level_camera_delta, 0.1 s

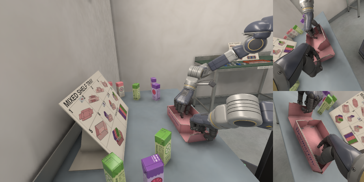R 235 396 606, 0 100 0, -76 0 -65, 16, tips 15 25 124, 15 70 125, 7 43 74, -10 40 66, -21 39 60. L 241 379 419, -2 99 10, 22 10 -97, 0, tips 17 -33 107, 20 -48 107, 6 -45 63, -10 -42 56, -22 -42 51. Base. Camera 1293, -3 37 93, 100 7 0

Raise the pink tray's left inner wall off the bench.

R502515501500500500502t501498501i500499500m500500500r500500500l500500500 L497486505492500498500t501494495i502511492m500500500r500500500l500500500 B500500500
